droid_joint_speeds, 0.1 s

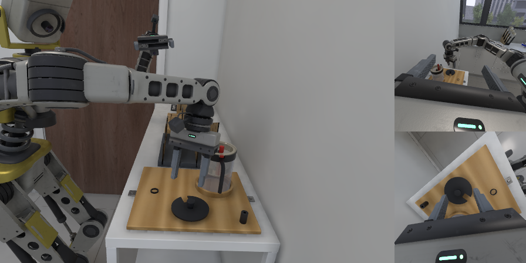R joints 108 37 -111 76 -80 94 150, 515 -273 97, -9 -19 -98, -92 40 0, 60. L joints 55 43 -9 117 -64 67 -25, 384 112 379, 17 -98 -7, -98 -15 -16, 110. Torso joints 357. Base. Camera 475 -791 411, 9 93 -35, 99 -6 10

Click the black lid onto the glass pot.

[-0.13, 0.16, 0.08, -0.04, 0.08, -0.30, 0.25, 0.45, -0.01, 0.00, 0.00, 0.00, 0.00, 0.00, -0.01, 0.00, 0.000, 0.000, 0.000, 0.00]
